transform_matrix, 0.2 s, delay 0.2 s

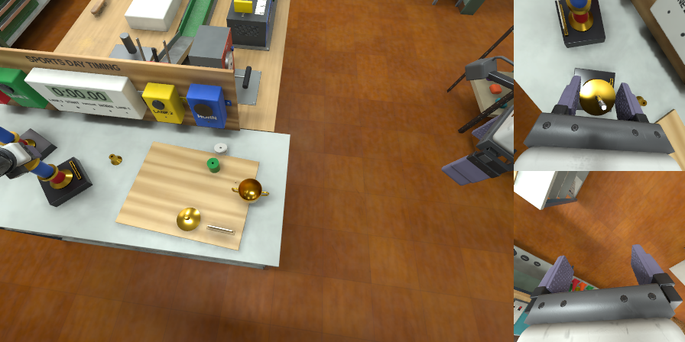R 441 -329 1295, 6 6 -100, 75 -66 1, 94. L 460 714 1039, 46 43 -78, 68 -73 0, 56. Base. Camera 220 6 1626, 42 4 -91, 10 -99 0
right matrix: 0.658 0.750 0.062 0.441 0.748 -0.661 0.060 -0.329 0.086 0.007 -0.996 1.295; gripper: 0.094
left matrix: 0.569 0.682 0.459 0.460 0.529 -0.731 0.430 0.714 0.629 -0.002 -0.777 1.039; gripper: 0.056
base: 0.000 0.000 0.000

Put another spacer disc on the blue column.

left matrix: 0.569 0.682 0.459 0.460 0.529 -0.731 0.431 0.715 0.629 -0.002 -0.777 1.034; gripper: 0.073
